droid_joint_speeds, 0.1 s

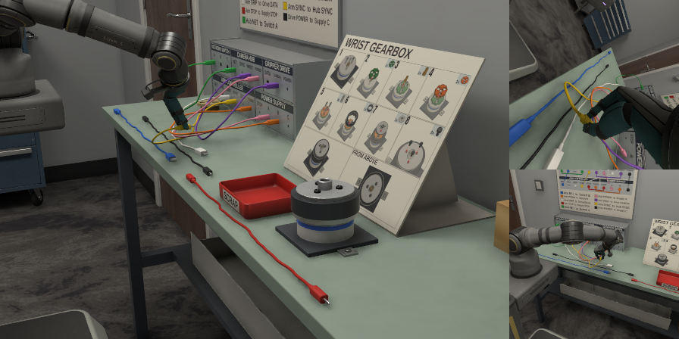R joints 88 71 63 85 -23 66 -128, 421 -238 861, 31 -1 -95, -1 100 -1, 1, tips 10 28 104, 16 46 106, 6 38 53. Torso joints 567. Base. Camera 7 -1733 1224, 35 89 -30, 93 -38 -4

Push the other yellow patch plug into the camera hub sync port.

[0.20, -0.27, 0.07, 0.90, 0.02, -0.58, 0.25, 1.00, 0.010, 0.023, -0.011, 0.011, -0.015, -0.009, 0.000, 0.000, 0.000, 0.000, 0.000, 0.000, 0.00]
